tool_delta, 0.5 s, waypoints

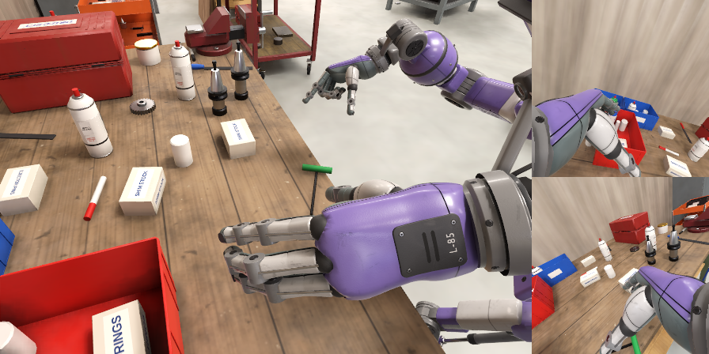R 144 403 686, -41 64 -65, -79 10 60, 72, tips 15 -12 123, 16 105 124, 6 44 74, -10 40 66. L 21 226 193, -53 58 61, 80 13 58, 96, tips 15 12 123, 21 -106 124, 4 -106 125, -13 -107 122. Camera 601, 0 68 73, 100 0 0

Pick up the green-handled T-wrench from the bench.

R400518588528468453499t500500500i500500500m500500500r500500500 L500500500
